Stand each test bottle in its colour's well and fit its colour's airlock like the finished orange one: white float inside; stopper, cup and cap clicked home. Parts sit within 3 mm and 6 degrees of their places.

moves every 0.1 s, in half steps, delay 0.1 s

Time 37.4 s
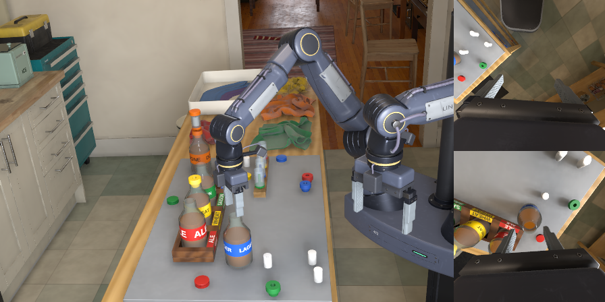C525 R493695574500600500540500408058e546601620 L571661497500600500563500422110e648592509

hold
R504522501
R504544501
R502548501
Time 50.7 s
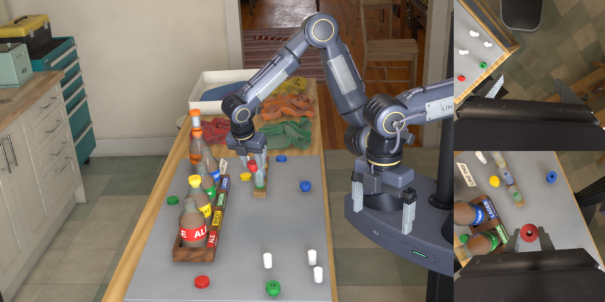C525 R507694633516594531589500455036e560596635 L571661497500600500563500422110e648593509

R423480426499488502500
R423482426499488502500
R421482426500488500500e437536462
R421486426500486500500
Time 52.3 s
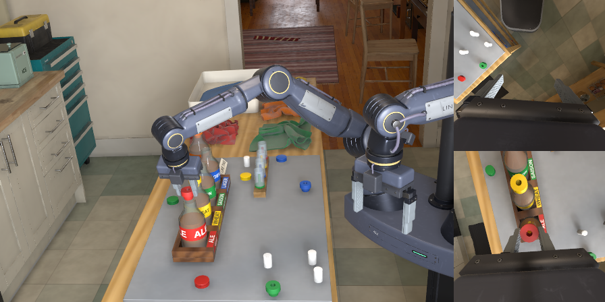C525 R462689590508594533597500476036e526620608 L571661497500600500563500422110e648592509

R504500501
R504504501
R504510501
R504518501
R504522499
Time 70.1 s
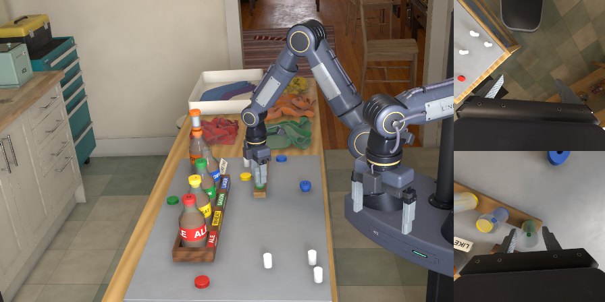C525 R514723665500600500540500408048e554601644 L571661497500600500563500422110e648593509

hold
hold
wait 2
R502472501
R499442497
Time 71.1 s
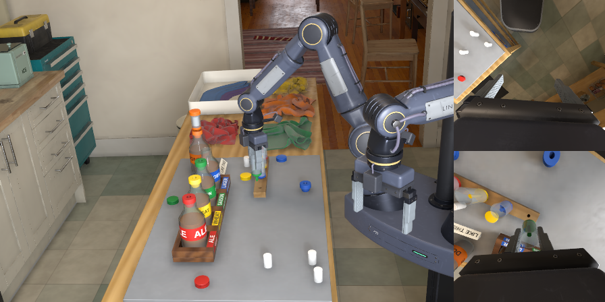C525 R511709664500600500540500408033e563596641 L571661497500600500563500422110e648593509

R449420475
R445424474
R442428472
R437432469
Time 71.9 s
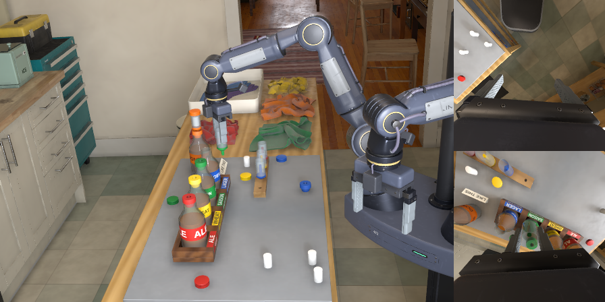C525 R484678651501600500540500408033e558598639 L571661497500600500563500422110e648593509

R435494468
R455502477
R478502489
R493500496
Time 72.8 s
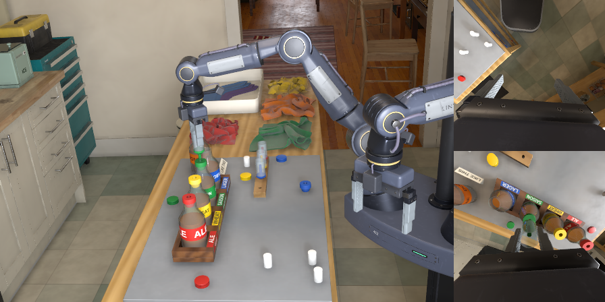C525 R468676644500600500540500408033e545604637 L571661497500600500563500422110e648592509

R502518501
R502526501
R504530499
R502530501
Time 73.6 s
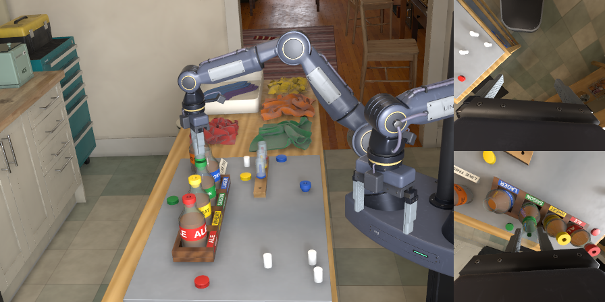C525 R468683644499600500540500408033e543605637 L572661496500600500563500422110e648592509

R501536503501500498500
hold
hold
R502516501
R504500501
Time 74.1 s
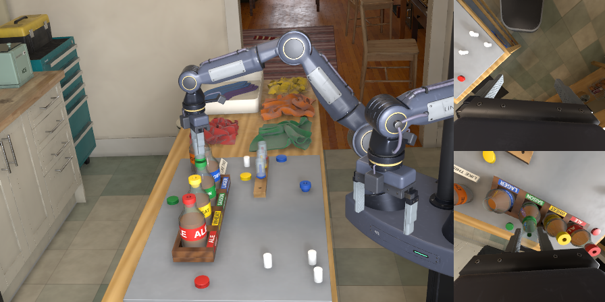C525 R468683644499600500540500408033e544605637 L572661496500600500563500422110e648592509

R504496501
R504496499
hold
hold
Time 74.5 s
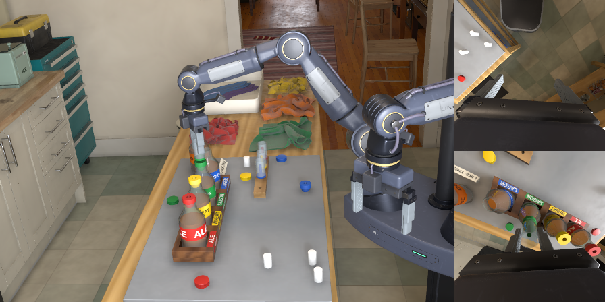C525 R468683644500600500540500408033e544605637 L571661497500600500563500422110e648593509

hold
hold
R504498499501500498524
R504500499
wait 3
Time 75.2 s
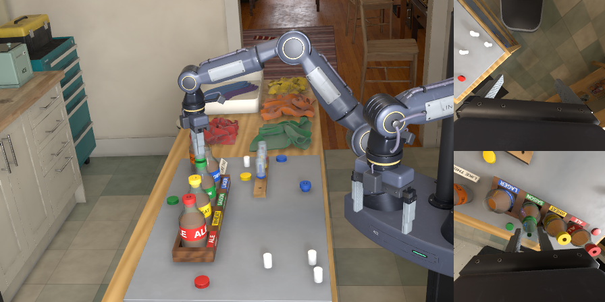C525 R468683644499600500540500408037e544605637 L571661497500600500563500422110e648592509

hold
hold
hold
R502468501
R508440502
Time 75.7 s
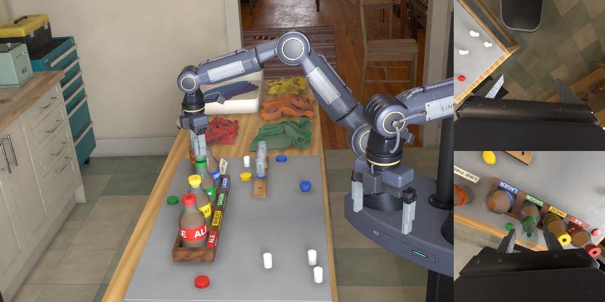C525 R468683644500600500540500408057e544605637 L571661497500600500563500422110e648592509

R535432507500506500500
R565442513501512498500
R588470520501516496500
R598502524502518494500
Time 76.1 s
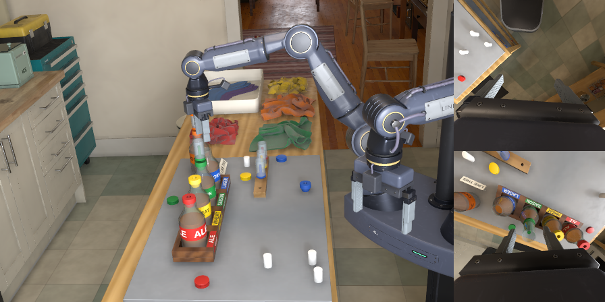C525 R475671646501600500536500407057e552600637 L571661497500600500563500422110e648592509

R601524525502520494500
R596534521502520494500
R594542520500518494500
R592550522500518494500
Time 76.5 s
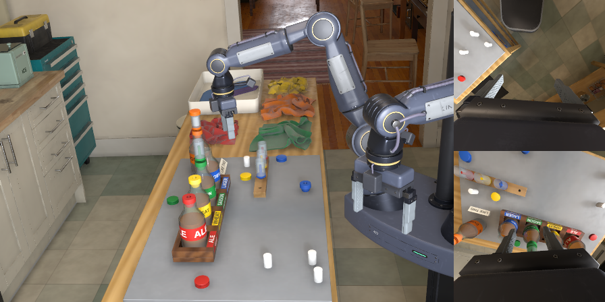C525 R495675651504600501522500403057e567594639 L571661497500600500563500422110e648593509

R588554520501520496500
R586558520501520496500
R583560517500518494500
R579562517500518494500
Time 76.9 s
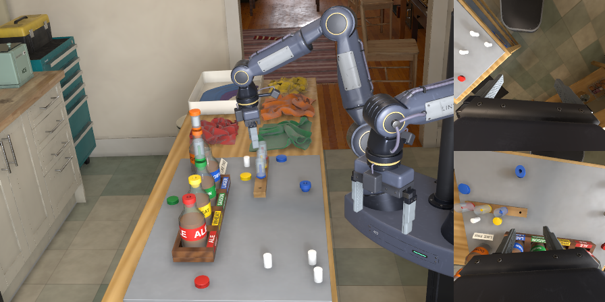C525 R514687655508600501508500400057e577591640 L571661497500600500563500422110e648593509

R579566517500520494500
R576570519500520494500
R575572516499518496500
R575574516499518496500
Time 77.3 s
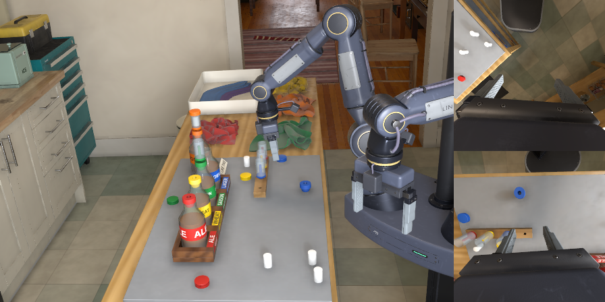C525 R530701659513599499494500400057e578591639 L571661497500600500563500422110e648593509

R570572517499520496500
R568572516499518496500
R561564514499514496500
R553552511501510498500
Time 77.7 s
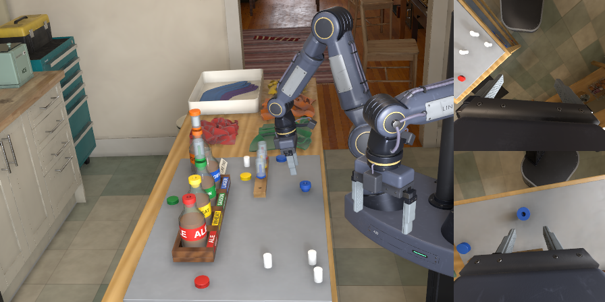C525 R545718663516599496480500402057e570593640 L571661497500600500563500422110e648593509

R532530506
R514512502500500500500
hold
hold
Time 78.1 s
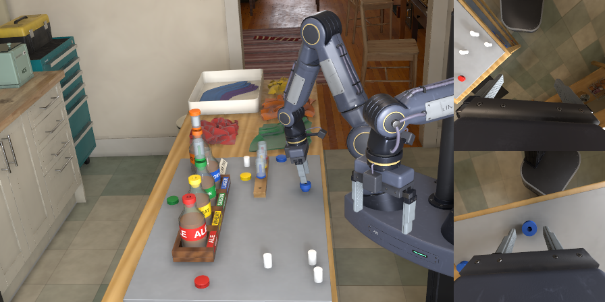C525 R552725664517599496476500403057e564596642 L571661497500600500563500422110e648593509

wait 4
R502500501
hold
hold
R502498501
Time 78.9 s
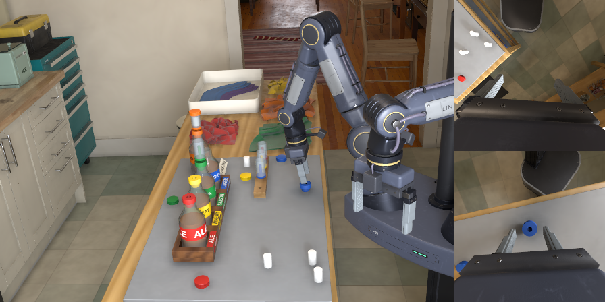C525 R552725664517599496476500403057e563596643 L571661497500600500563500422110e648593509

R502502501
R502518501
R502534501
R502538501
R502532501
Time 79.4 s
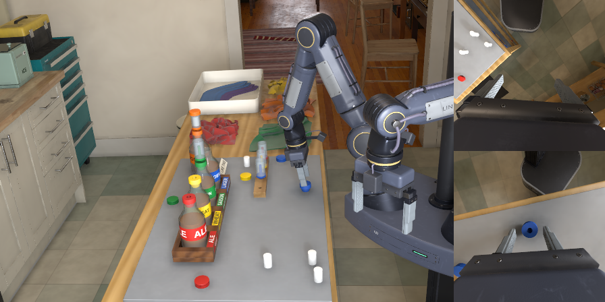C525 R552729664517598496476500403057e559599644 L571661497500600500563500422110e648593509

R503518499
hold
hold
R502498501500500500464
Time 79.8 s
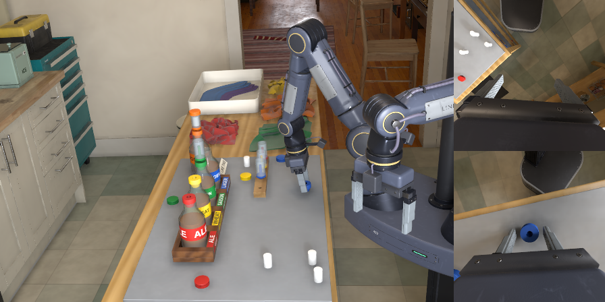C525 R552734664517598496476500403057e554602646 L571661497500600500563500422110e648593509

hold
hold
hold
hold
hold
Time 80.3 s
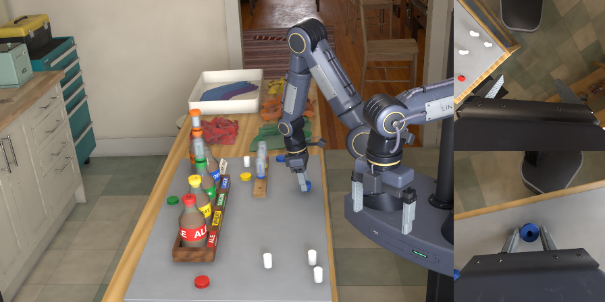C525 R552734664517598496476500403037e554602646 L571661497500600500563500422110e648593509

hold
hold
R491468501
R476436503
R456418505
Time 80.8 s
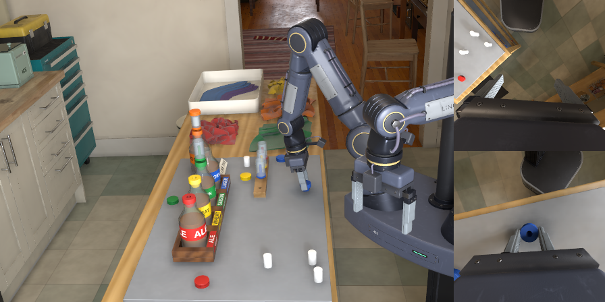C525 R551732664517598496476500403036e556600645 L571661497500600500563500422110e648593509

R439418505
R424420507
R420426507
R417430509
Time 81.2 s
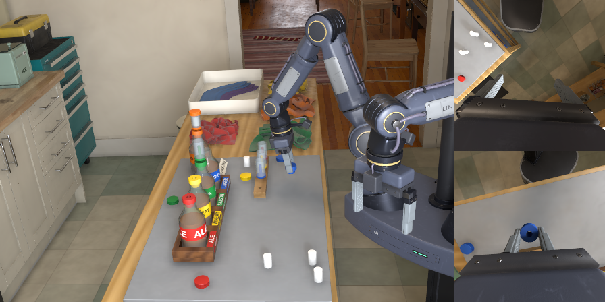C525 R539714666517598496476500403036e567594641 L571661497500600500563500422110e648593509

R413434507
R409440508
R405444509
R402450510
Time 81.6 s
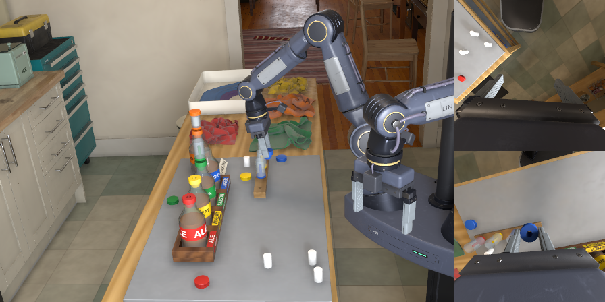C525 R520700667517598496476500403036e565595640 L571661497500600500563500422110e648593509

R402458510e443528507
R398464511
R395472512
R396482510
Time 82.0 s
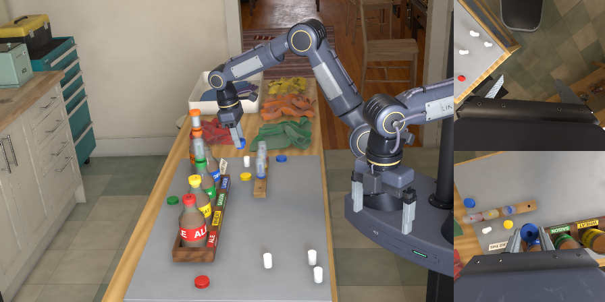C525 R497691669517598496476500403036e552601641 L571661497500600500563500422110e648592509

R398492511
R415500508
R443504507
R471502505
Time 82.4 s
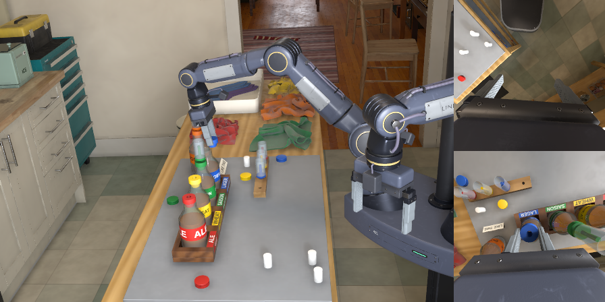C525 R476689671518598496476500403036e535614642 L571661497500600500563500422110e648592509

R491500501
R500498500
hold
hold
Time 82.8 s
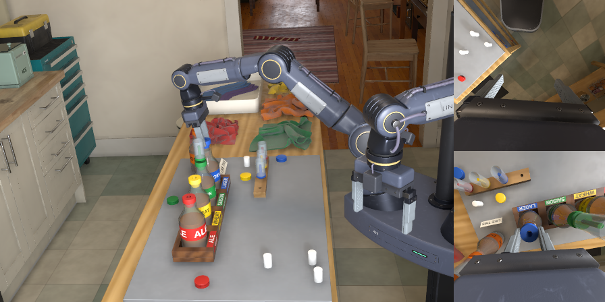C525 R472690672517598496476500403036e532618642 L571661497500600500563500422110e648592509

hold
hold
hold
R504496499
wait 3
R503504499
R503510497
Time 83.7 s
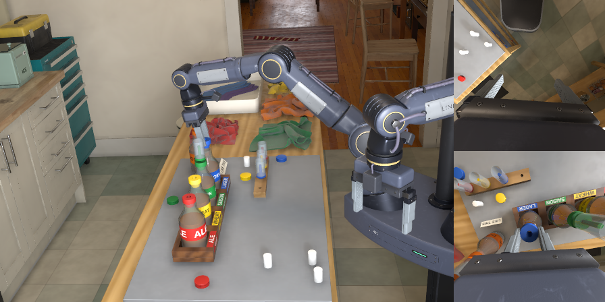C525 R472690672517598496476500403036e532618642 L571661497500600500563500422110e648592509

R503518499
R503520499
R504524501
R504524501
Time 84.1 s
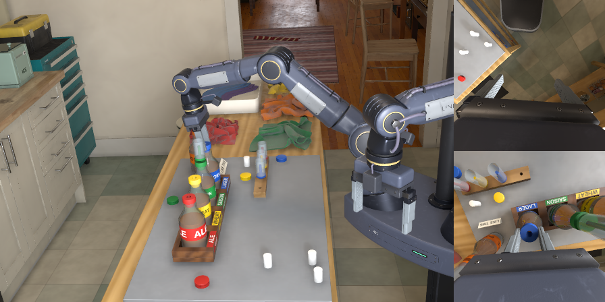C525 R472694671517598496476500403036e532619642 L571661497500600500563500422110e648592509

R502524501
R502532501
hold
R502532501
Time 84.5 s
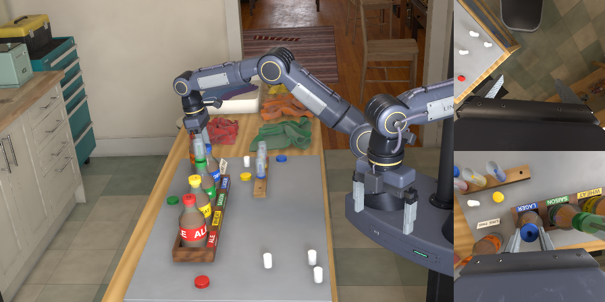C525 R472695672516599496476500403036e531619643 L571661496500600500563500422110e648592509

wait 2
R502514501
R503498499
R503496499
hold
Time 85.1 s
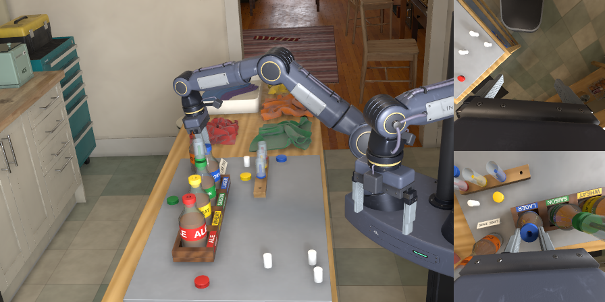C525 R472695672517598496476500403036e531619643 L571661497500600500563500422110e648593509

R504496499
hold
R504496499500502500517
hold
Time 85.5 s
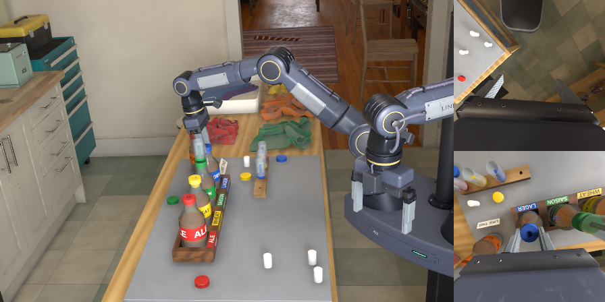C525 R472695672517599496476500403036e531619643 L571661497500600500563500422110e648593509

R502500501500500500500
hold
hold
R504498499
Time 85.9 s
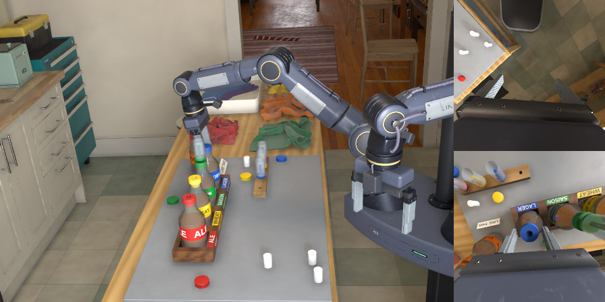C525 R472696672517599496476500403053e531619643 L571661497500600500563500422110e648592509

hold
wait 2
R504468501500502500500
R511440504501504503500
R534434518503510505500
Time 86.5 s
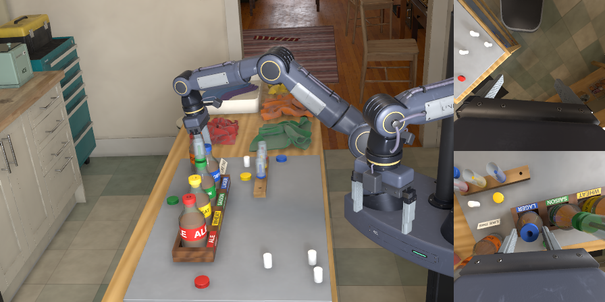C525 R472693672517598496475500403053e532618643 L571661497500600500563500422110e648592509

R560450534502516507500
R577484546502518507500
R583516548502518507500
R581538548504518508500
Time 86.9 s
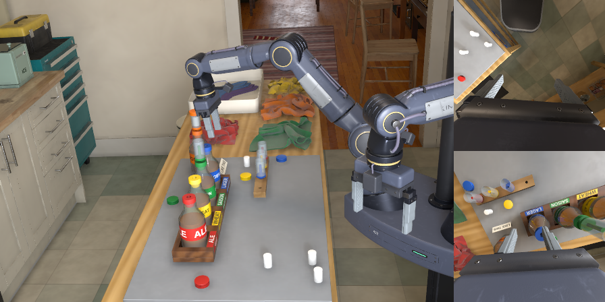C525 R483684678512599496465500406053e542609643 L571661497500600500563500422110e648592509

R579546547504518508500
R579552547504518508500
R577556546504518508500
R575558546504518508500
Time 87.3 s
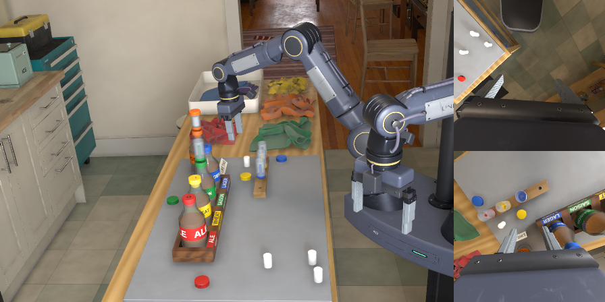C525 R499694688506600497453500412053e551603645 L571661497500600500563500422110e648592509

R572558543504518506500
R565554538504516506500
R553544530503510503500
R534526518
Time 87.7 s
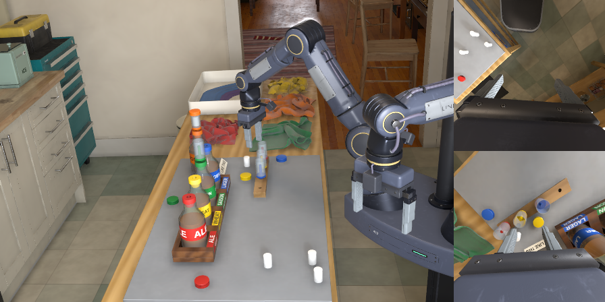C525 R514707698501600499442500419053e553603648 L571661497500600500563500422110e648592509

R515510507500502500500
R504500501
hold
hold
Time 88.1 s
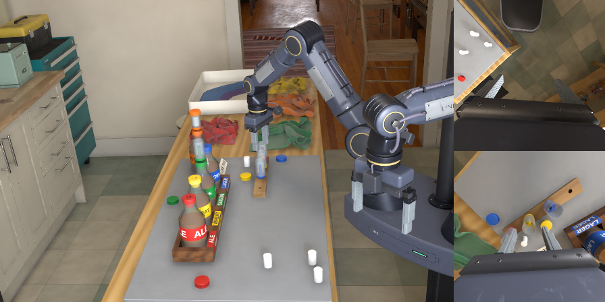C525 R518710700500600500440500420053e553604649 L571661497500600500563500422110e648592509

R503514499
R503534499
R503546499
R502548501
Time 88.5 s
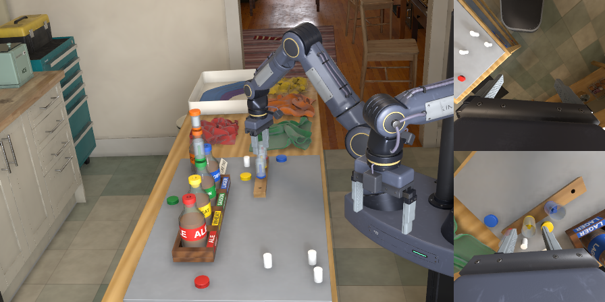C525 R518715700501600500440500420053e551605650 L571661497500600500563500422110e648592509

R504540501
R504530499501500503500
R503512499
R503502499
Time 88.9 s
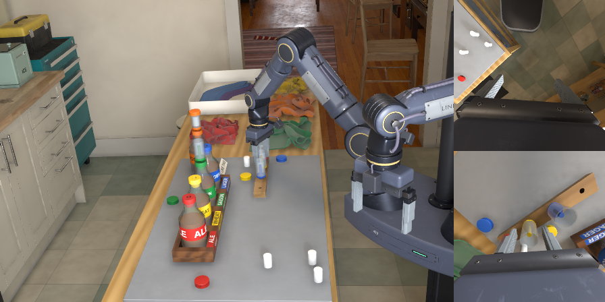C525 R518723700500600500440500420053e548609653 L571661497500600500563500422110e648592509

hold
R502498501500500500465
hold
hold
hold
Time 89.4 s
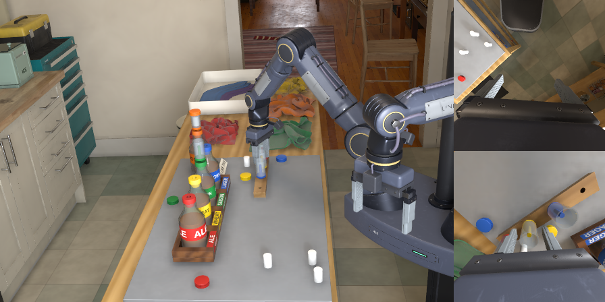C525 R518723700500600500440500420053e547610653 L571661497500600500563500422110e648592509

hold
hold
hold
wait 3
R503464499
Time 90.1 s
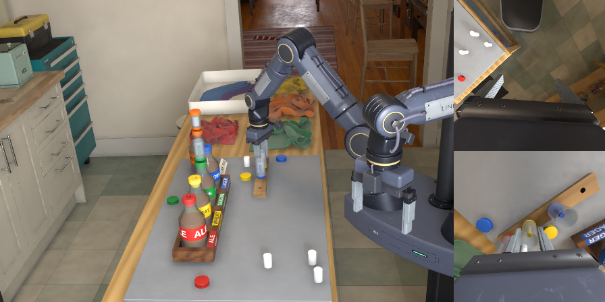C525 R518723700500600500440500420033e547610653 L571661497500600500563500422110e648592509

R501428496
R499404485500496500500
R495398469500494500500
R486400451500492500500
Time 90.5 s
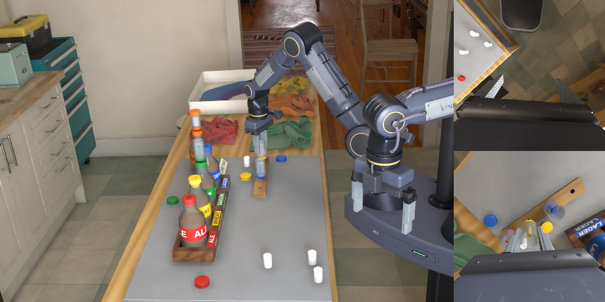C525 R517711699500600500441500419033e553604649 L571661497500600500563500422110e648592509

R479410436500492500500
R472424426498492499500
R466432417498492499500
R460440411500492500500
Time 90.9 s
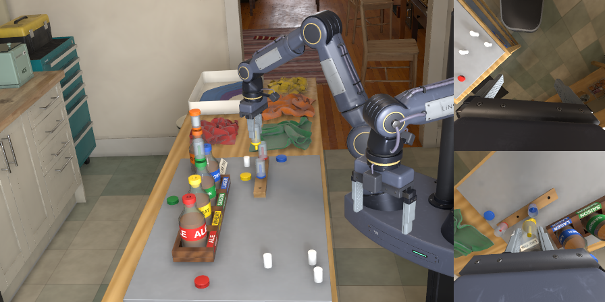C525 R513692686500600500446500416033e565595642 L571661497500600500563500422110e648592509

R457448408500492500500
R452458409500492500500
R446464409498492499500
R443470410498494499500
